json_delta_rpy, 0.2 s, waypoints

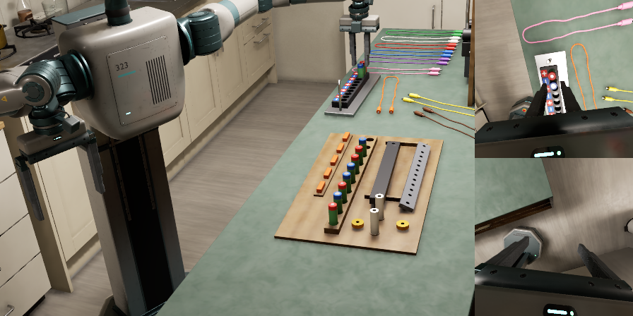R 456 -392 268, 0 0 -100, 0 -100 0, 128. L 87 875 92, 0 0 -100, 89 45 0, 35. Base. Camera 1668 -799 960, -73 50 -47, 61 78 -11

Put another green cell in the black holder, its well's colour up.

{"right": {"position": {"x": 0.0, "y": -0.1, "z": 0.4}}, "left": {"position": {"x": 18.9, "y": -21.7, "z": 36.7}, "rotation": {"roll": 0.0, "pitch": 0.1, "yaw": 0.0}}, "base": {"forward": -0.1, "left": 0.0, "turn_left": 0.0}}
